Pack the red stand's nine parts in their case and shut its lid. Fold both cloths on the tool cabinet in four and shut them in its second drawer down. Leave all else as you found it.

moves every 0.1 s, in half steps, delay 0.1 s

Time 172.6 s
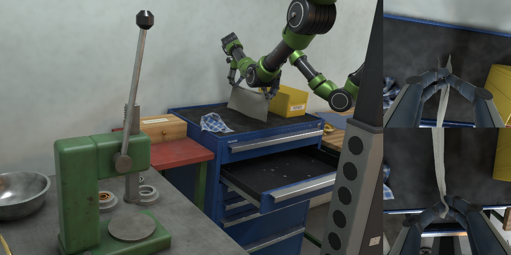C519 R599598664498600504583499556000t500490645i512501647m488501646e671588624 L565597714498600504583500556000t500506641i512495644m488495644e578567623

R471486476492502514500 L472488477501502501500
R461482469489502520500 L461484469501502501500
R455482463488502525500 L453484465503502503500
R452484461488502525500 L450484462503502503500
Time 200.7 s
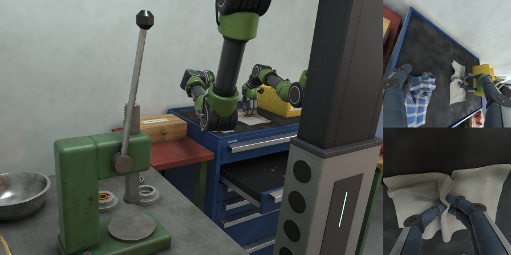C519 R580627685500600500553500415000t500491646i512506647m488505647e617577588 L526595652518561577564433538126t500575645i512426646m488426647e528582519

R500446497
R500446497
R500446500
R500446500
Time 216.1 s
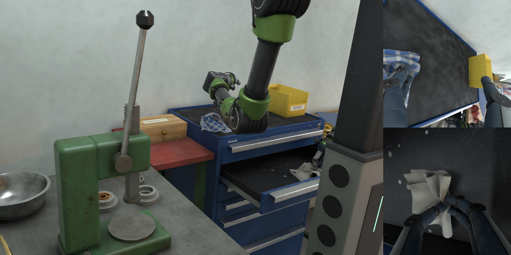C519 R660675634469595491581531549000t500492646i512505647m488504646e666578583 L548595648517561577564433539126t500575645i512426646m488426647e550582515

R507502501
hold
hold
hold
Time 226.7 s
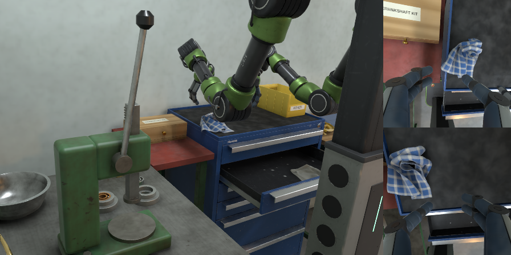C519 R568602638493599512586500552054t500464645i512535646m488535646e633580575 L519595621503597522585486551055t500537645i512465647m488464646e539576528

hold
R497502497499508501500t500504500i500496500m500496500
R491504495497516500500t500505500i500495500m500495500
R486508492496528502500
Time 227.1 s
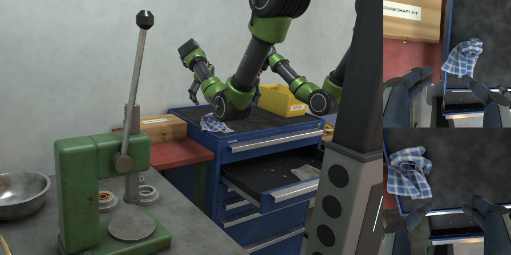C519 R568602639493599512586500551054t500464645i512535646m488535646e633579575 L519595621503598522585486551055t500537645i512465647m488464646e539576528

R480512492496538502500t500505500i500495500m500495500
R477514492494544503500t500505499i500496499
R476516494494546503500t500502500i500497500
R471518493494548503500t500505499i500496499m500496499
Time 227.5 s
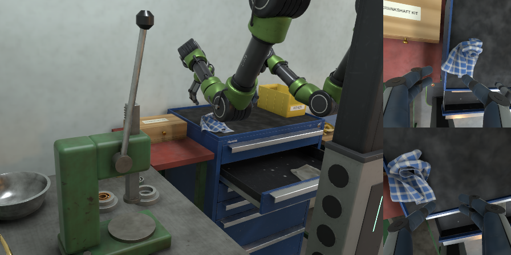C519 R565604638495599510594502535042t500470645i512529646m488529646e633580573 L519595621503597522585486551055t500537645i512465647m488464646e539576528

R470520491494548503500t500499500i500501500m500500501
R470522491494548503500i500501500m500500501
R468524490494548503500t500498501i500501501
R471526490494548503500
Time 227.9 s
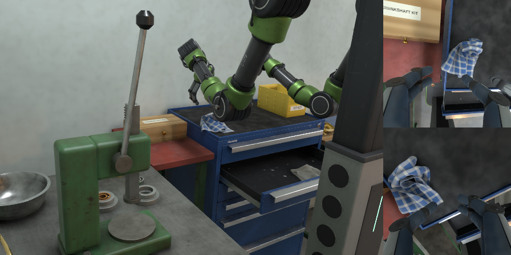C519 R561608637496600508600503509039t500472645i512528646m488528647e633581571 L519595621503597522585486551055t500537645i512465647m488464646e539576528

R470526488494548503500
R471528490494548500500m500500499
R471530490493546499500
R470536488493546496500
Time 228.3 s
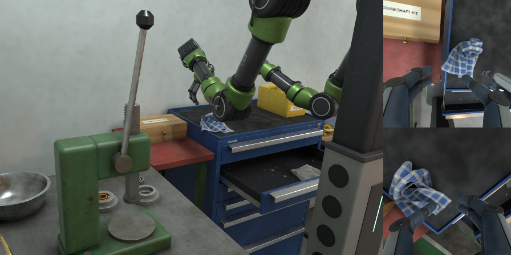C519 R556612635497600505598504482040t500471645i512528647m488528647e632581569 L519595621503597522585486551055t500537645i512465647m488464646e539576528

R468540487493546496500 L501498499
R471540487493540496500
R477532487494532497500
R486520492
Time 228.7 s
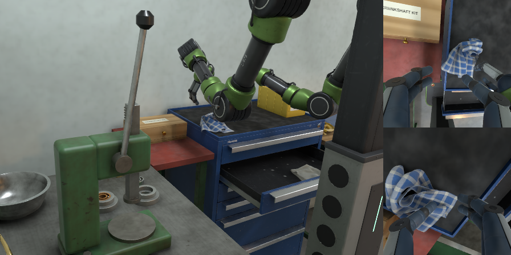C519 R551618634500600501591500458040t500471645i512528647m488528646e629580568 L519595621503597522585486551055t500537645i512465647m488464646e539576528

R494510495500510500500
hold
hold
hold
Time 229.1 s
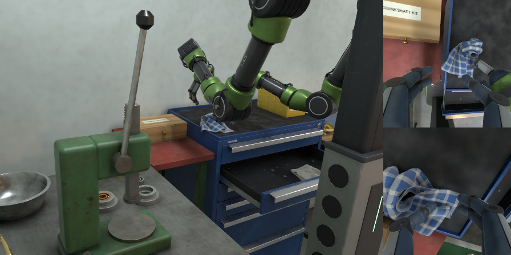C519 R549621633501600500587499450040t500471645i512528647m488528646e628580568 L519595621503597522585486551055t500537645i512465647m488464646e539576528

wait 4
R503500500
hold
hold
hold
R501502499
R500508497
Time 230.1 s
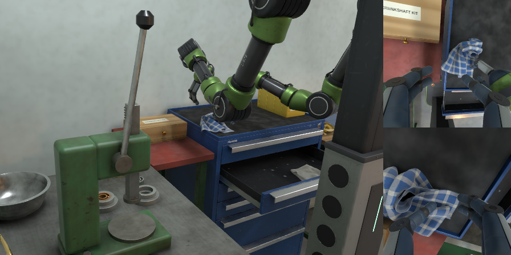C519 R549621633501600500587499450040t500471645i512528647m488528646e628580568 L519595621503597522585486551055t500537645i512465647m488464646e539576528

R500516497
R497524497
R497528497499500499500
R497528497
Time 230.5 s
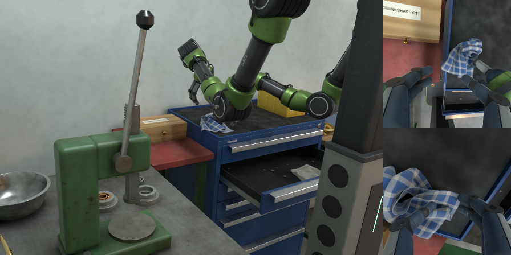C519 R549624633501600500587499450040t500471645i512528647m488528646e629580568 L519595621503597522585486551055t500537645i512465647m488464646e539576528

R500524497
R500518497
R501512499
R501506499
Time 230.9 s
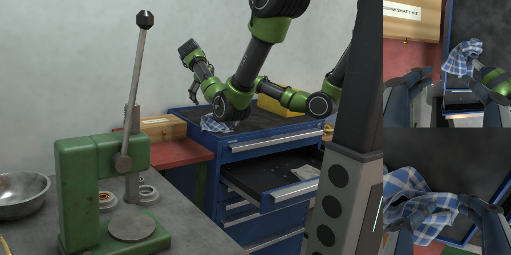C519 R548628633501600499587498450040t500471645i512528647m488528646e628580568 L519595621503597522585486551055t500537645i512465647m488464646e539576528

hold
hold
Rt500504500i500495500m500496500
Rt500505500
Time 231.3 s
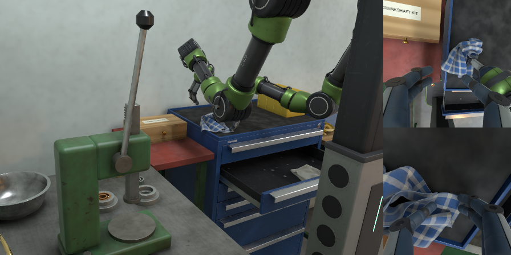C519 R548629633501600499587499450040t500471645i512528647m488528646e628580568 L519595621503597522585486551055t500537645i512465647m488464646e539576528

Ri500495500m500496500
Rt500505500i500495500m500496500
Rt500505500i500495500m500496500
Ri500495500m500496500
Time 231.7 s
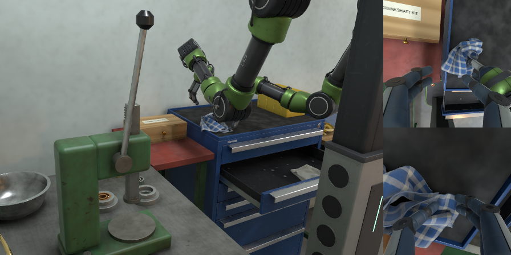C519 R548629633501600499587499450028t500477645i512522647m488523646e628580568 L519595621503597522585486551055t500537645i512465647m488464646e539576528

Rt500504500i500495500m500496500
Rt500504500i500495500m500496500
Rt500504500i500495500m500496500
Rt500504500i500495500m500496500
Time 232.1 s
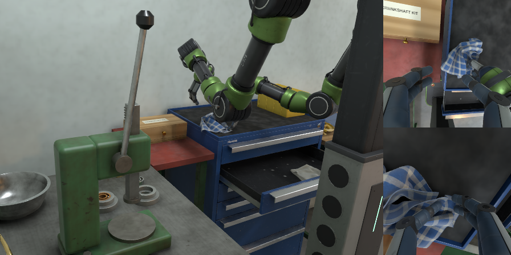C519 R548629633501600499587499450019t500482645i512516647m488518646e628580568 L519595621503597522585486551055t500537645i512465647m488464646e539576528

Rt500504500i500495500m500496500
Rt500504500i500495500m500496500
Rt500504500i500495500m500496500
Rt500504500i500495500m500496500
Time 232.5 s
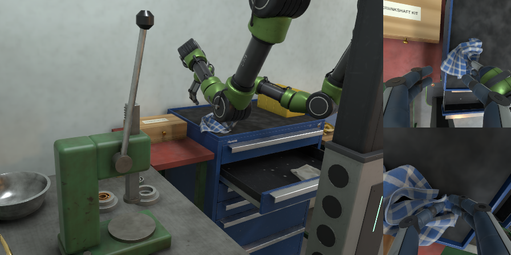C519 R548629633501600499587499450009t500486645i512511646m488514646e628580568 L519595621503597522585486551055t500537645i512465647m488464646e539576528

Rt500504500i500495500m500496500
Rt500504500i500495500m500496500
Rt500504500i500495500m500495500
Rt500504500i500495500m500495500
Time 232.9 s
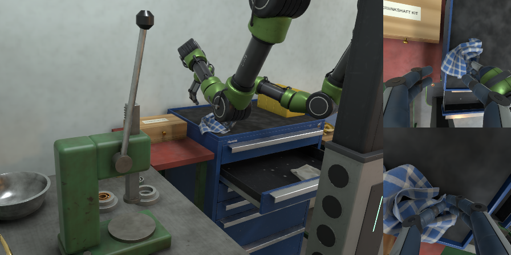C519 R548629633501600499587499450001t500490645i512506647m488510646e628580568 L519595621503597522585486551055t500537645i512465647m488464646e539576528

Rt500505500i500495500m500495500
Rt500505500i500499500m500495500
Rt500502499i500499499m500495500
Rt500501499m500495500
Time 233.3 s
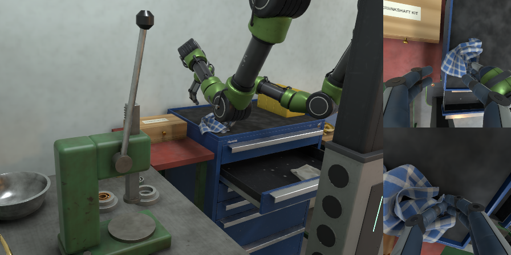C519 R548628633501600499587499450000t500492647i512505648m488505647e628580568 L519595621503597522585486551055t500537645i512465647m488464646e539576528

Rt500508497i500493497m500496498
Rt500517492i500485494m500490494
Rt500525485i500478489m500483490
Rt500526483i500477487m500482489
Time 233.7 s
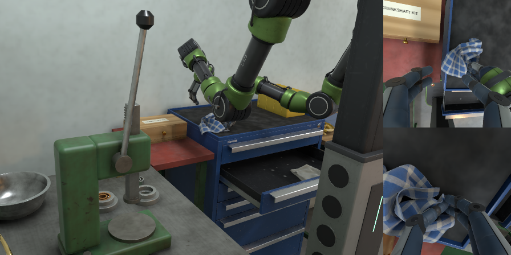C519 R548628633501600499587499450000t500494645i512504647m488502646e628580568 L519595621503597522585486551055t500537645i512465647m488464646e539576528

Rt500524485i500478488
Rt500521487
Ri500482489
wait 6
R504488498t500519489i500484491m500485492
R507476498t500506495i500496496m500497497
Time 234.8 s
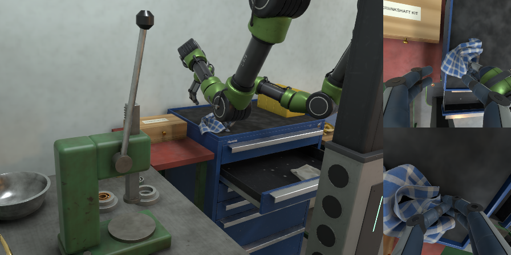C519 R548629633501600499587499450000t500498643i512500646m488502645e628580568 L519595621503597522585486551055t500537645i512465647m488464646e539576528

R510466498500496500500t500488501i500513500m500513501
R510462498500490500500t500481502i500515500m500518501
R510462501501478501500t500480503i500520501m500519502
R512464505501466501500
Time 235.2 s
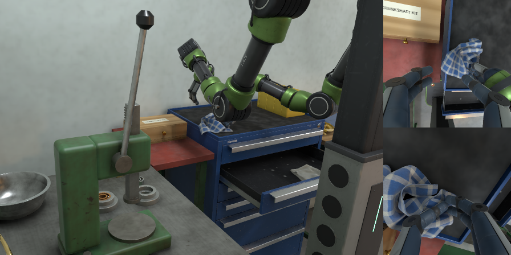C519 R549624633501600499588499452003t500490644i512508645m488510645e629580568 L519595621503597522585486551055t500537645i512465647m488464646e539576528

R512466511501456501500i500509501
R512470514500452500500
R512472514499450501500
R512476514499450501500
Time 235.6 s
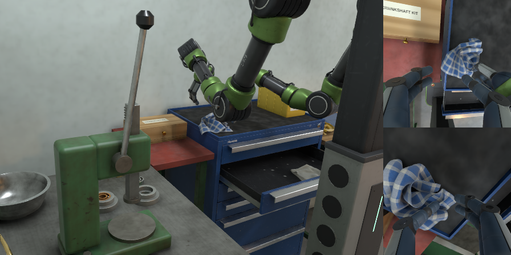C519 R551619634501600500596499471029t500477645i512522646m488522647e629580570 L519595621503597522585486551055t500537645i512465647m488464646e539576528

R512478511499450501500
R510478512500450500500
R510480512501450501500
R510480512501452501500
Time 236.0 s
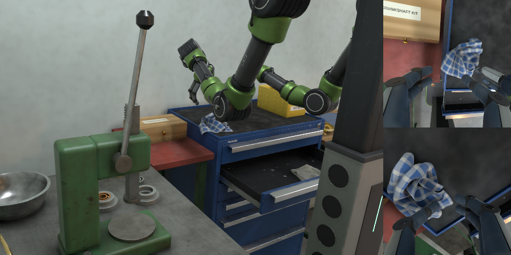C519 R552616636500600500600500499029t500476645i512523647m488523647e628578574 L519595621503597522585486551055t500537645i512465647m488464646e539576528

R510482510500458500500
R507486507500466500500
R506492503500478500500
hold
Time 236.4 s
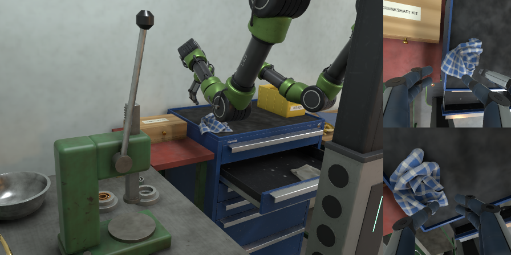C519 R554613638500600501597500523029t500476645i512523647m488523647e626577578 L519595621503597522585486551055t500537645i512465647m488464646e539576528

hold
hold
R501498499
hold
Rt500509500i500509500m500509500
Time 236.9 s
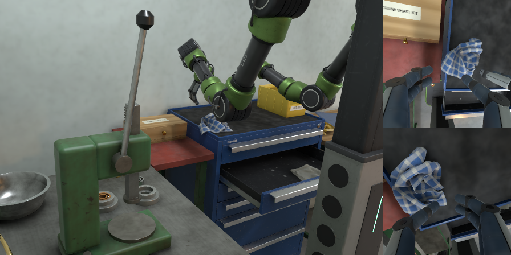C519 R554613639500600501596500528029t500476645i512523647m488523647e626576579 L519595621503597522585486551055t500537645i512465647m488464646e539576528

Rt500513500
Ri500507500m500507500
hold
hold
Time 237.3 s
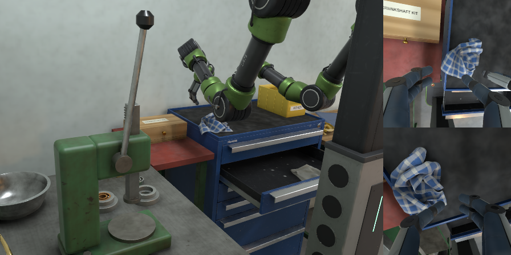C519 R554613639500600500596500527026t500488646i512531647m488531647e626576579 L519595621503597522585486551055t500537645i512465647m488464646e539576528

hold
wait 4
R497500500501494501500
R494502503504488504500
R490506505507478507500
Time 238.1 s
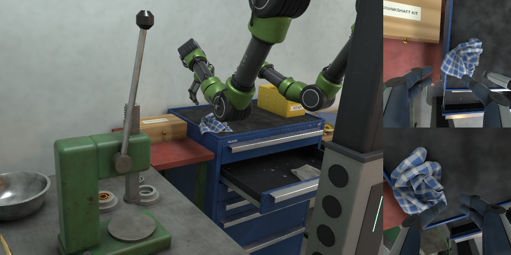C519 R554613639500600501596500529025t500489645i512531647m488531647e626576579 L519595621503597522585486551055t500537645i512465647m488464646e539576528

R488510508510470507500
R485512508512466508500
R483514509513464509500
R483514509513462509500
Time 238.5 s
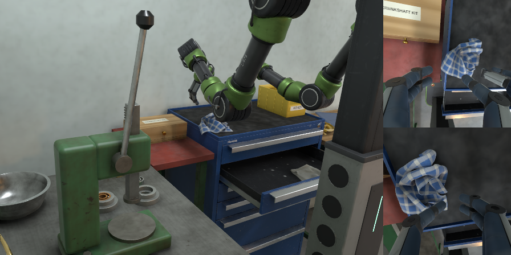C519 R551614640495600506590502544025t500489645i512531647m488531647e625576580 L519595621503597522585486551055t500537645i512465647m488464646e539576528

R483514509513462509500
R483514509515462511500
R483518509512464511500
R486524509510470510500
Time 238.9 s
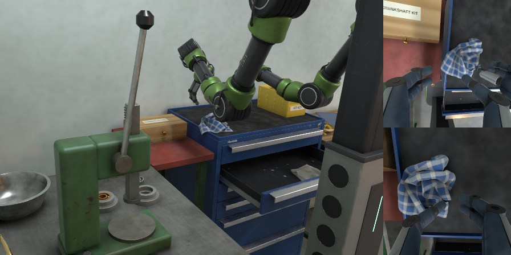C519 R548617642488599512579502562025t500489645i512531647m488531647e624575581 L519595621503597522585486551055t500537645i512465647m488464646e539576528

R489530506507480507500
R492532503
R496528502
R497520500
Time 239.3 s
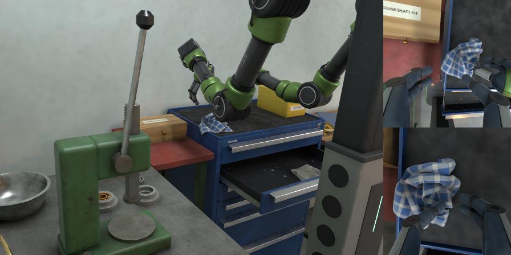C519 R546622644483598514571502570025t500489645i512531647m488531647e624574582 L519595621503597522585486551055t500537645i512465647m488464646e539576528

R500510497500498500500
hold
hold
R501498499
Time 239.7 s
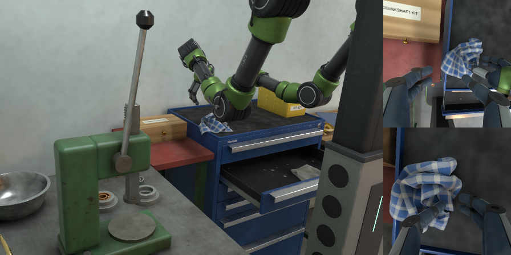C519 R546624644483598514571502571025t500489645i512531647m488531647e623574582 L519595621503597522585486551055t500537645i512465647m488464646e539576528

hold
R501500499
R501504499
R500510500
R500516500501500499500
R500518500
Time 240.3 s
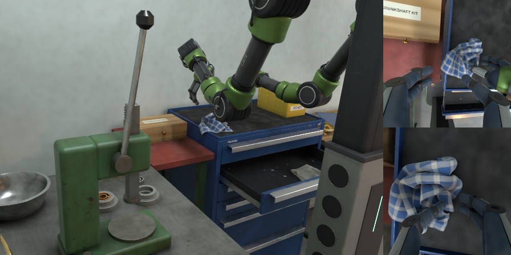C519 R546625644483598514571502571025t500489645i512531647m488531647e623574582 L519595621503597522585486551055t500537645i512465647m488464646e539576528

hold
R501506499
hold
hold
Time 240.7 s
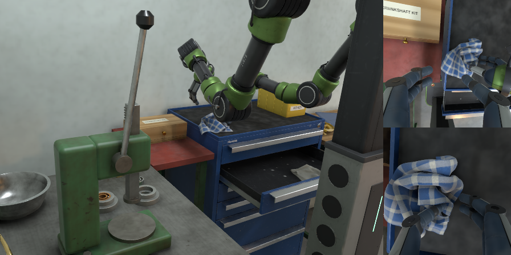C519 R546627644484598514571502571025t500489645i512531647m488531647e623574582 L519595621503597522585486551055t500537645i512465647m488464646e539576528

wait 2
Ri500488500m500488500
Ri500491502m500491502
Ri500491501m500491501
Ri500489500m500489500
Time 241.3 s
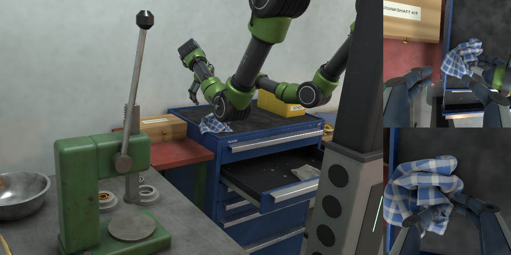C519 R546627644484598514571502571017t500489645i512523648m488523648e623574582 L519595621503597522585486551055t500537645i512465647m488464646e539576528

Ri500488498m500487498
Ri500490499
Rm500494499
hold
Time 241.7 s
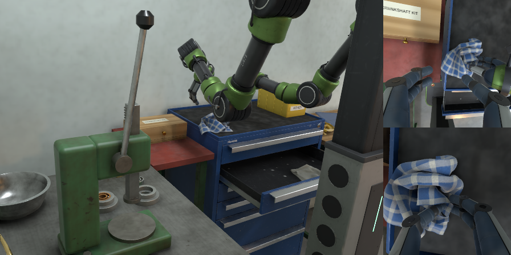C519 R546627644484598514571502571005t500489645i512512647m488511647e623574582 L519595621503597522585486551055t500537645i512465647m488464646e539576528

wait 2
Rt500502500i500497500m500498500
Rt500505500i500494500m500495500
hold
Rt500505500i500494500m500495500
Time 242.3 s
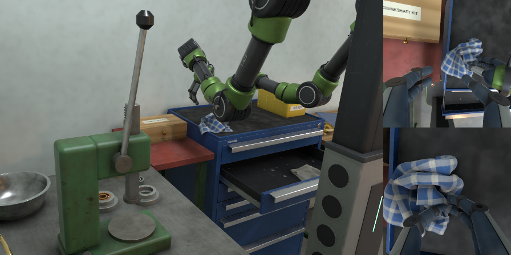C519 R546627644484598514571502571000t500492645i512507647m488507647e623574582 L519595621503597522585486551055t500537645i512465647m488464646e539576528

Rt500505500i500494499m500495500
Rt500506499i500494499m500494499
Rt500510495i500491496m500492496
Rt500520489i500483492m500484492
Rt500528482i500476486m500477487
hold
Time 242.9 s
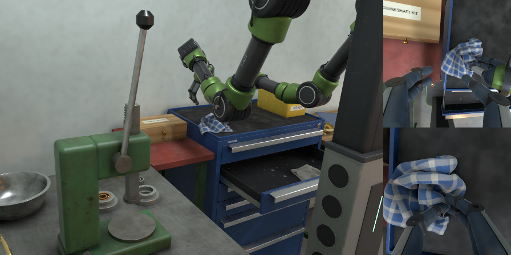C519 R546627644484598514571502571000t500495646i512504647m488504647e623574582 L519595621503597522585486551055t500537645i512465647m488464646e539576528

Ri500477487
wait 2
R506492500500502500500
R513486501
R521478503497504500500
R528474505496504499500
R534472507496506499500
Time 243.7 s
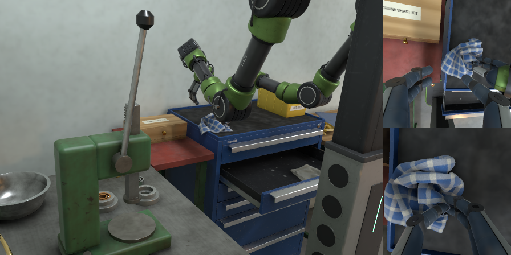C519 R547626644484598514571502570000t500495645i512503647m488504647e624575582 L519595621503597522585486551055t500537645i512465647m488464646e539576528

R537472510496506499500
R540476513494506500500
R543480515494508500500
R543484518494508500500
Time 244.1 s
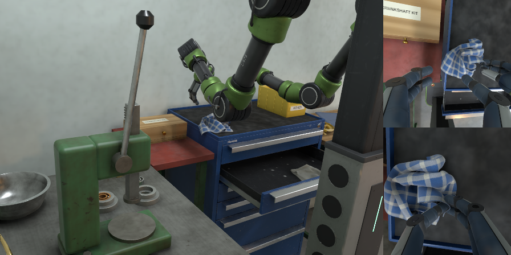C519 R553621646485598512574503568000t500495645i512503647m488504647e626575582 L519595621503597522585486551055t500537645i512465647m488464646e539576528

R543484518494508500500
R543486521493506499500
R543488521493506499500
R543488521494506500500
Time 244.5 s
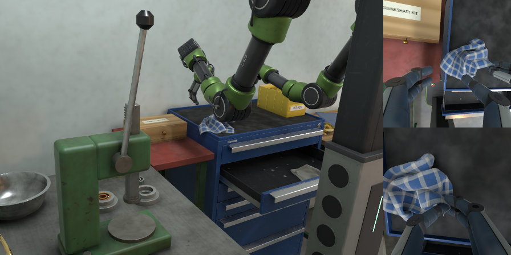C519 R559619649485598509576506564000t500495645i512503647m488503647e629575583 L519595621503597522585486551055t500537645i512465647m488464646e539576528

R543488521494508500500
R545488520494508500500
R543488518496508499500
R537488516496506499500
